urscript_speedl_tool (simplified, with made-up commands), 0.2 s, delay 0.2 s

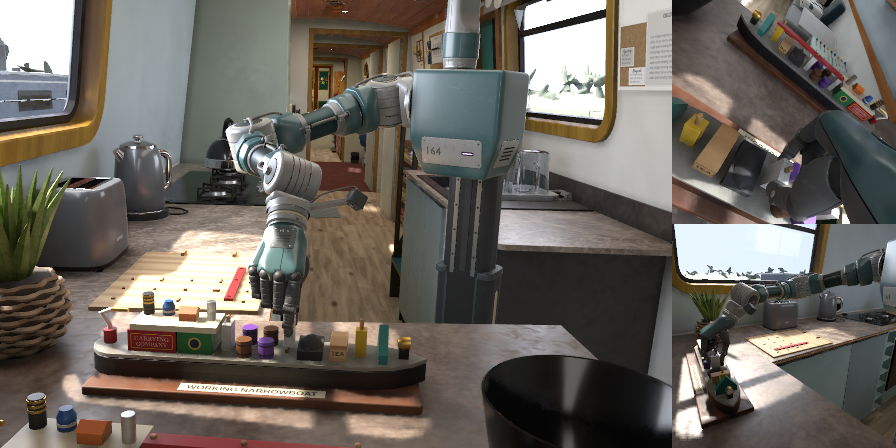R -54 326 817, 1 100 -3, -8 -3 -100, 11, tips 15 29 124, 15 65 125, 7 45 63, -10 43 56, -22 42 51. Base. Camera 419, 1 21 98, 100 -4 0

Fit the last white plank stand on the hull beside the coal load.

speedl(in_tool([-0.003, 0.005, 0.016, 0.03, -0.01, 0.00]), a=5)
rq_move(255)
set_thumb([0.004, 0.026, -0.018])
set_index([0.008, -0.025, -0.021])
set_middle([0.000, 0.000, 0.000])
set_ring([0.000, 0.000, 0.000])
set_little([0.000, 0.000, 0.000])
set_base([0.000, 0.000, 0.00])
